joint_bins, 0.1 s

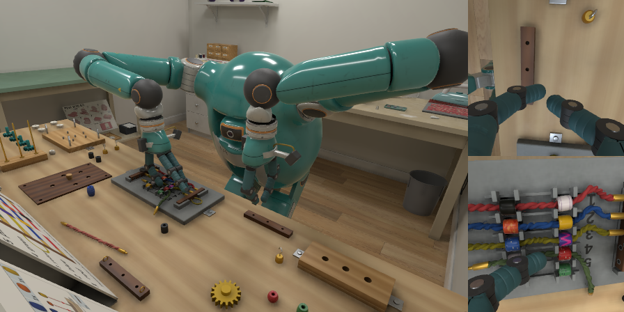R joints 118 55 -80 120 95 -76 1, 416 -36 35, 0 13 -99, 1 99 13, 84, tips 0 -8 143, 12 82 143, -12 103 128. L joints 151 90 -115 131 -68 77 62, 381 243 93, -7 0 -100, 100 0 -7, 48, tips 0 9 145, 12 -9 146, -12 -103 128. Torso joints 355. Base. Camera 851 517 434, -73 -54 -42, -60 80 4

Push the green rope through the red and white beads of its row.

132 132 128 128 133 128 125 172 128 128 128 128 128 128 128 128 128 129 128 128 128 128 129 128 98 128 128 128 128 128 128 128 128 128 127 128 128 128
